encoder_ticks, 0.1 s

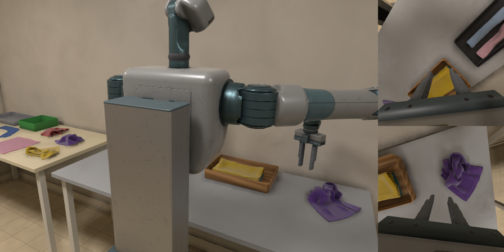R joints 89 48 -107 89 -91 72 -114, 649 -355 992, 0 -1 -100, -43 -90 0, 44. L joints 88 35 -101 94 -90 72 21, 642 161 1027, 1 -10 -99, 62 78 -8, 55. Torso joints 860. Base. Camera -666 -417 1532, 85 45 -28, 47 -88 1
3055,2595,832,3056,1011,2867,755,44,3054,2442,896,3117,1029,2872,2287,55,860,0,0,2048

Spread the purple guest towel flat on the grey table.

3055,2650,833,3072,1008,2867,756,40,3049,2480,909,3161,1041,2856,2226,55,860,0,0,2048
